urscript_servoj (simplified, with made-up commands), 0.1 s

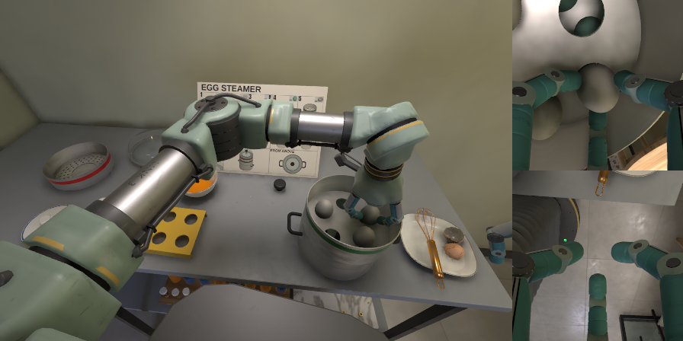R joints 128 71 -114 128 -111 113 -54, 349 -345 217, -1 0 -100, -31 -95 0, 30, tips 0 -23 146, 20 12 146, -20 12 146. L joints 89 -3 -86 87 -128 98 50, 463 -164 141, 12 -21 -97, 97 -16 15, 34, tips 0 25 146, 21 -13 146, -22 -12 146. Torso joints 381. Base. Head 14 44. Camera 105 17 570, 70 17 -70, 24 -97 0
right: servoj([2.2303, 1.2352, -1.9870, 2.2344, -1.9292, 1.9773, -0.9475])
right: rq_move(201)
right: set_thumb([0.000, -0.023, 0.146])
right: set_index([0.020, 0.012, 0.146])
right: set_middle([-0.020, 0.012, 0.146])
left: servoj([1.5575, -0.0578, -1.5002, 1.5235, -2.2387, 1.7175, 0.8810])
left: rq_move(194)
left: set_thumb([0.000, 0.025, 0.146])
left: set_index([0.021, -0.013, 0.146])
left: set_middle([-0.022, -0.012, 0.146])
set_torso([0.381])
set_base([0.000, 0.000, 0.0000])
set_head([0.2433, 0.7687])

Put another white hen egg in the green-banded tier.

right: rq_move(200)
right: set_thumb([0.000, -0.024, 0.146])
right: set_middle([-0.020, 0.012, 0.147])
left: servoj([1.5571, -0.0582, -1.5004, 1.5218, -2.2388, 1.7170, 0.8801])
left: rq_move(192)
left: set_thumb([0.000, 0.027, 0.146])
left: set_index([0.022, -0.014, 0.146])
left: set_middle([-0.023, -0.013, 0.146])
set_base([0.000, 0.000, -0.0002])
